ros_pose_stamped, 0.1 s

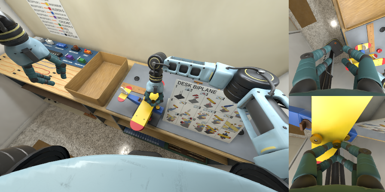R 392 -20 210, -39 0 -92, 0 -100 0, 15, tips 18 -16 129, 19 16 130, -19 5 126, -19 -5 126. L 359 357 416, 0 0 -100, 80 -60 0, 26, tips 19 21 131, 19 -21 131, -19 -21 131, -19 21 131. Base. Head 5 57. Camera 124 8 693, 54 4 -84, 8 -100 0
right_pose: {position: {x: 0.3915, y: -0.0198, z: 0.2101}, orientation: {x: 0.980, y: -0.002, z: -0.201, w: 0.001}}
right_gripper: {position: 0.0152}
right_thumb: {thumb_x: 0.0179, thumb_y: -0.0155, thumb_z: 0.1295}
right_index: {index_x: 0.0186, index_y: 0.0159, index_z: 0.1300}
right_middle: {middle_x: -0.0186, middle_y: 0.0049, middle_z: 0.1261}
right_ring: {ring_x: -0.0186, ring_y: -0.0049, ring_z: 0.1262}
left_pose: {position: {x: 0.3588, y: 0.3571, z: 0.4160}, orientation: {x: -0.895, y: -0.445, z: 0.001, w: 0.000}}
left_gripper: {position: 0.0262}
left_thumb: {thumb_x: 0.0186, thumb_y: 0.0210, thumb_z: 0.1306}
left_index: {index_x: 0.0186, index_y: -0.0215, index_z: 0.1310}
left_middle: {middle_x: -0.0186, middle_y: -0.0207, middle_z: 0.1310}
left_ring: {ring_x: -0.0186, ring_y: 0.0205, ring_z: 0.1307}
base: {forward: 0.0000, left: 0.0000, turn_left: 0.000}
head: {pan: 0.080, tilt: 0.998}

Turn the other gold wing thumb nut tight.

right_pose: {position: {x: 0.3917, y: -0.0185, z: 0.2106}, orientation: {x: 0.978, y: -0.066, z: -0.197, w: -0.012}}
right_gripper: {position: 0.0005}
right_thumb: {thumb_x: 0.0186, thumb_y: 0.0087, thumb_z: 0.1164}
right_index: {index_x: 0.0186, index_y: -0.0213, index_z: 0.1053}
right_middle: {middle_x: -0.0186, middle_y: -0.0199, middle_z: 0.1082}
right_ring: {ring_x: -0.0186, ring_y: 0.0199, ring_z: 0.1082}
left_gripper: {position: 0.0264}
left_thumb: {thumb_x: 0.0186, thumb_y: 0.0218, thumb_z: 0.1306}
left_index: {index_x: 0.0186, index_y: -0.0212, index_z: 0.1309}
left_middle: {middle_x: -0.0186, middle_y: -0.0209, middle_z: 0.1310}
left_ring: {ring_x: -0.0186, ring_y: 0.0201, ring_z: 0.1305}
base: {forward: 0.0000, left: -0.0001, turn_left: 0.000}
